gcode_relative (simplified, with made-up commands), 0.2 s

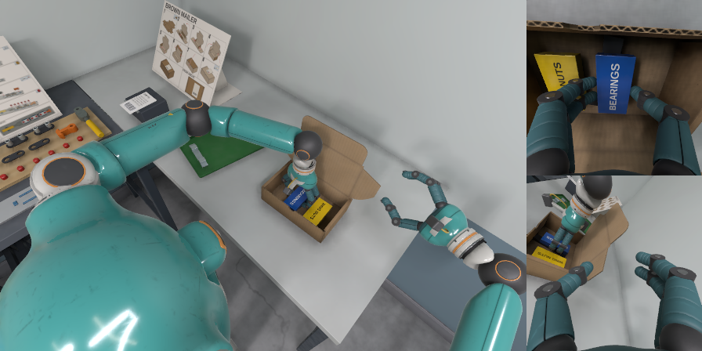R 559 -222 234, 28 95 -16, 64 -6 77, 60, tips 0 -39 146, 12 38 147, -12 38 147. L 498 -1 33, 4 0 -100, -6 100 0, 45, tips 0 31 145, 12 -32 147, -12 -32 147. Base. Camera 74 -247 759, 44 42 -80, 71 -71 2

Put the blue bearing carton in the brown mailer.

T1 G91 G1 X0.0 Y0.0 Z0.0 A0.0 B0.0 C0.0 S60.5
T2 G91 G1 X0.0 Y0.0 Z0.0 A0.0 B0.0 C0.0 S49.9
T2 M100 (thumb) 0.0 3.6 0.8
T2 M100 (index) 0.0 -2.7 0.2
T2 M100 (middle) 0.0 -2.5 0.2
